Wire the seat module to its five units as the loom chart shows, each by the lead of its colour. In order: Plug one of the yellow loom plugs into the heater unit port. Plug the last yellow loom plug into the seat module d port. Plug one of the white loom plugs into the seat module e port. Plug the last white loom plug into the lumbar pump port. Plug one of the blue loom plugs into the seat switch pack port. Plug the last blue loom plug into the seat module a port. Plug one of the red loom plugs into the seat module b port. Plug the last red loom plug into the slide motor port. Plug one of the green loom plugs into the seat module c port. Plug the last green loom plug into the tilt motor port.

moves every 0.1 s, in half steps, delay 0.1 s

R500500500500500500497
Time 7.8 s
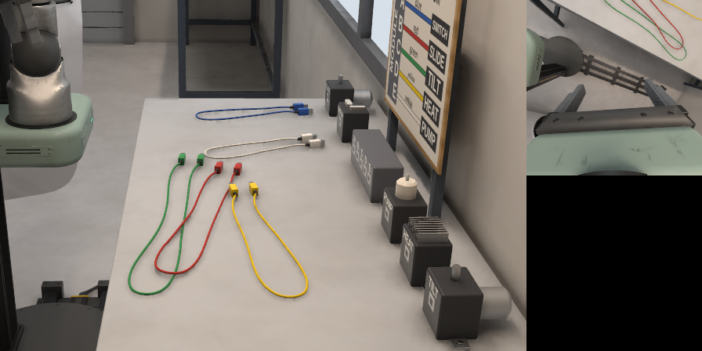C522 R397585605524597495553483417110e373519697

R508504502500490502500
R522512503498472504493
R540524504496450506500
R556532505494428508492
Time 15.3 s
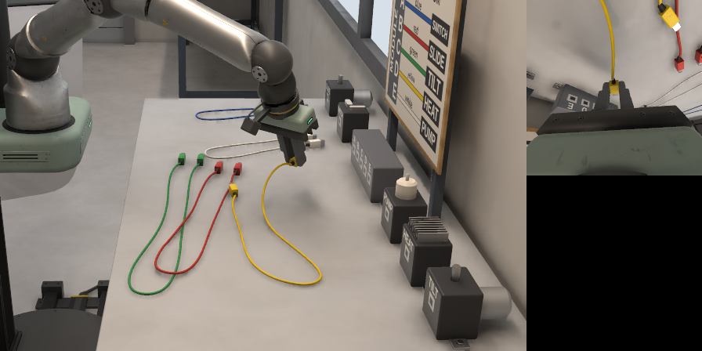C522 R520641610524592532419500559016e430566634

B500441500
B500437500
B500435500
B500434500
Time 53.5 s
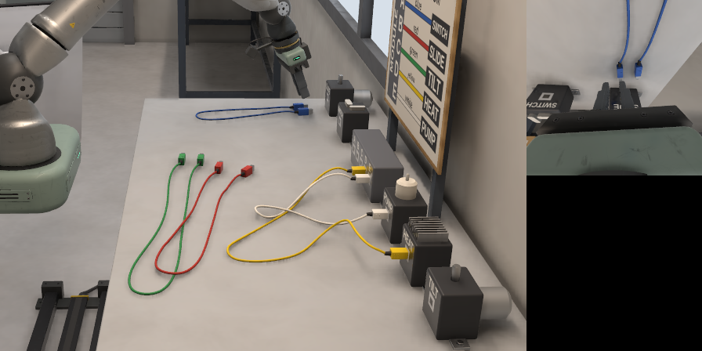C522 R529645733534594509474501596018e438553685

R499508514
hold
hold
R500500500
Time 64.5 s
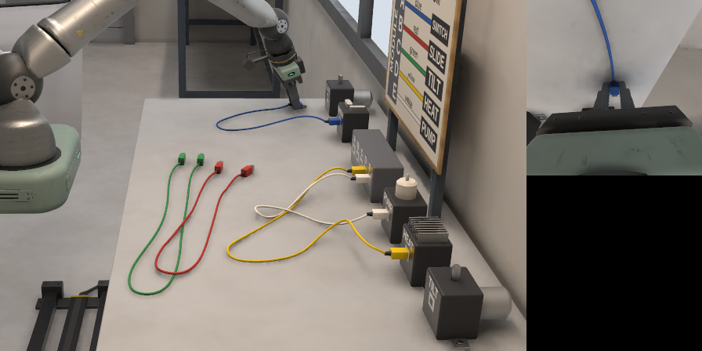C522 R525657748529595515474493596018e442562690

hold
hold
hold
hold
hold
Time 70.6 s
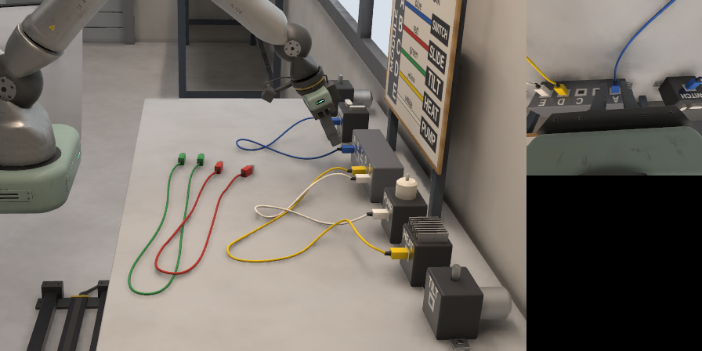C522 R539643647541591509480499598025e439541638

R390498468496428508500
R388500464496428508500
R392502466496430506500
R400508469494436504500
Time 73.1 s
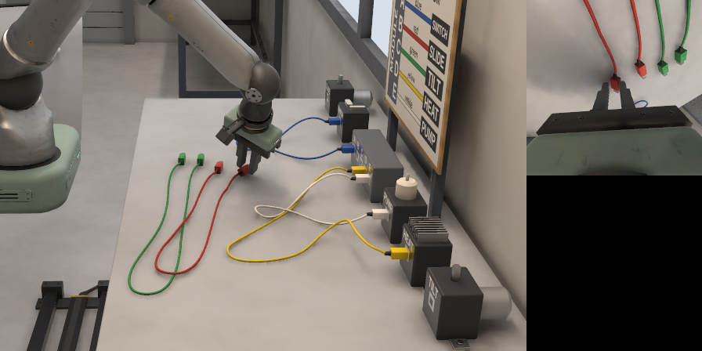C522 R495654634490590544418468547019e431545605

R490510505498500496500
R490506505489500483500
R492504504482500467500
R492506504480500463500
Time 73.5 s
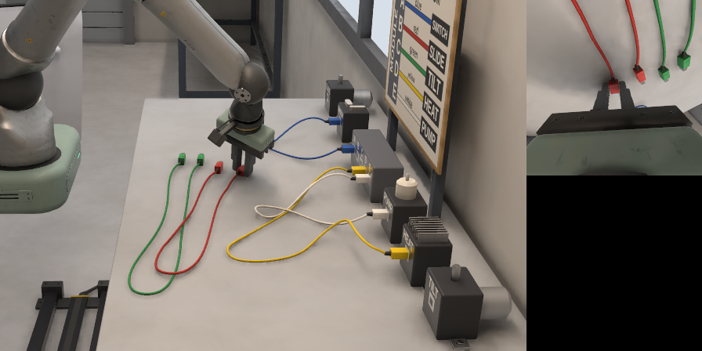C522 R493656635499592539415478549018e428542606

R494506500482500469482
R498502498489500483500
R498500500496500494500
R500500500
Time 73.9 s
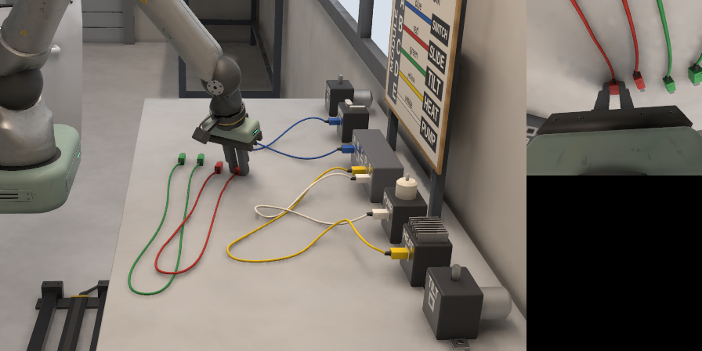C522 R492657636516594529413500550016e422536611

hold
hold
hold
R502474500
R510450501500504500500
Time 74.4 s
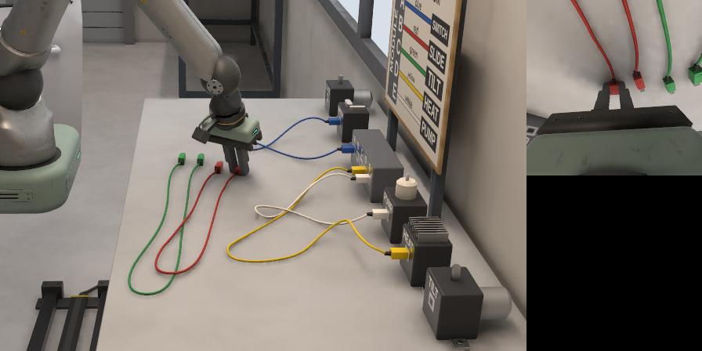C522 R492656636516594529413499550016e421535611

R542446504500526500500
R579458508500552500500
R603472509498568500500
R611480508498576500500
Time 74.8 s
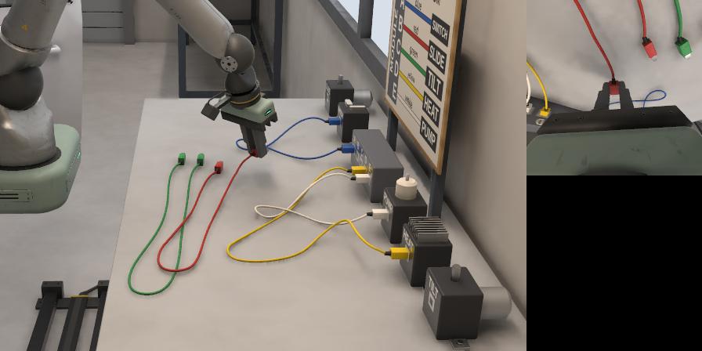C522 R504646637523595523430499571016e420532618

R617486508498578500500
R613492508498576500500
R601504509498560500500
R584516506498540500500
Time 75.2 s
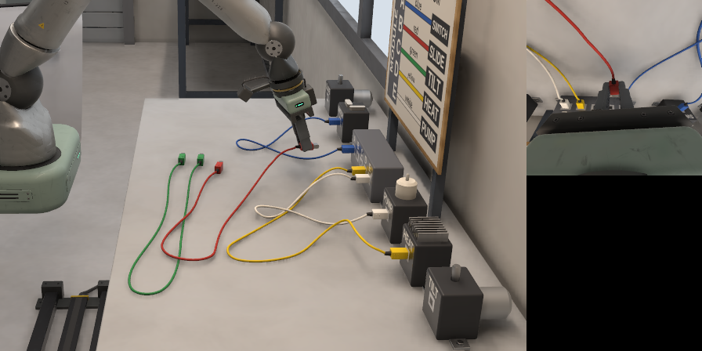C522 R529643638530595507479500598016e433537633

R562524503498520500500
R542524502
R526518501
R514510501
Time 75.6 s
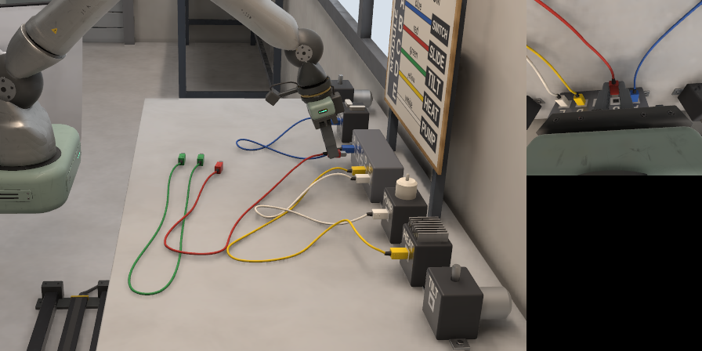C522 R541648639530595502492501600016e444546639

hold
hold
hold
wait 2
R508500500
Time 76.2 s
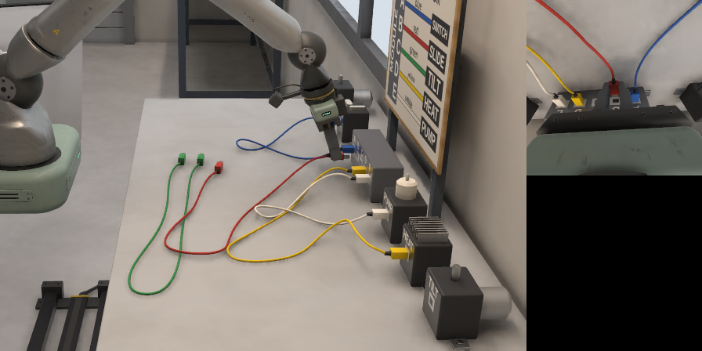C522 R542649639531595502492501600016e446548639

R516502501
R518502501502500500500
R514500501
R512500501
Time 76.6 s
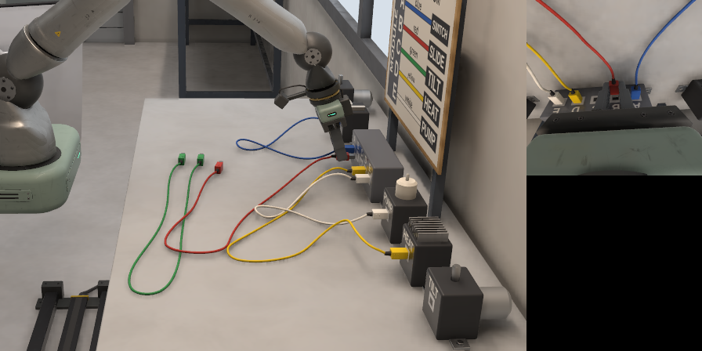C522 R545649639531595503492500600016e448549638

R514500503
R516500501
R518502501
R524500501
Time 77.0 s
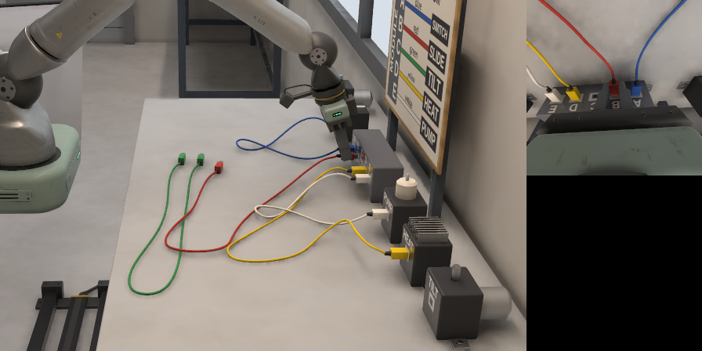C522 R547649639530595503492500600016e449551638

R524500501
R524502501
hold
hold
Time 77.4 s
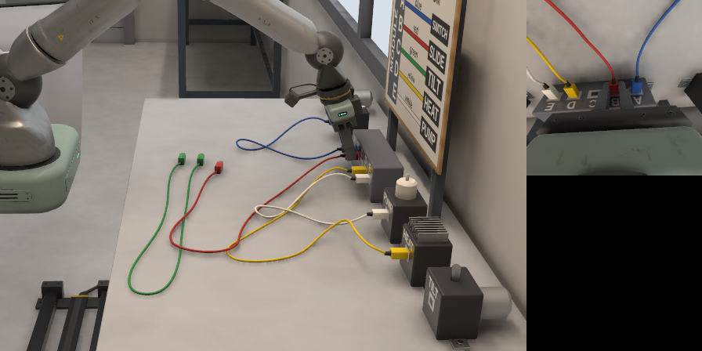C522 R550649640529596503491500600016e451554639

R508500500
R500500500
R498500498
hold
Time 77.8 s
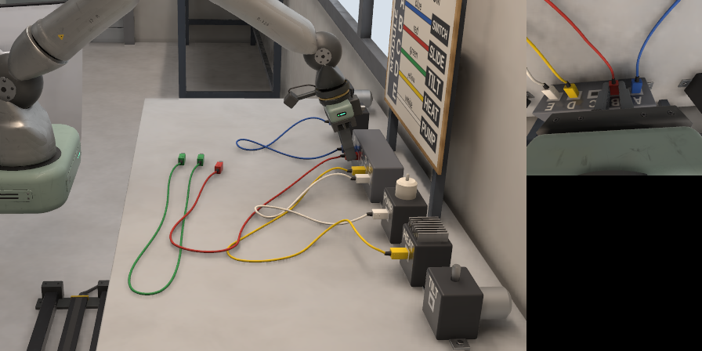C522 R550649640531595503491500600016e451553639

hold
R498500500500500500510
R498500500500500500509
hold
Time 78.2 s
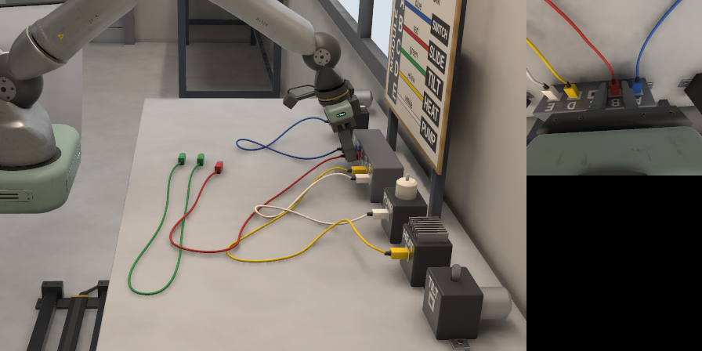C522 R549649640531595503491500600026e450553638

hold
R494488498
R482468497
R458462498500486498500
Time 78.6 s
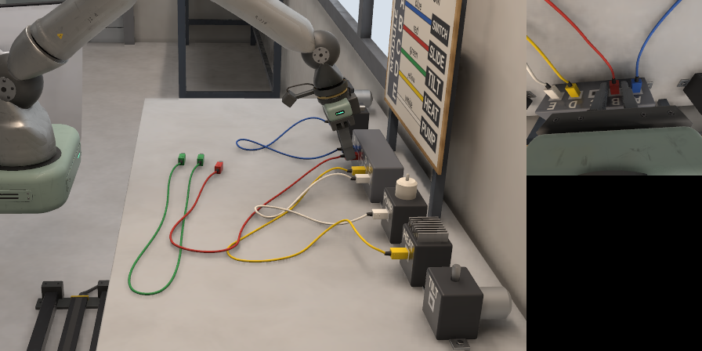C522 R549648639531595503491500600025e450552638

R430474500500460496500
R406486497502440496500
R392494496502430496500
R384498498502424496493
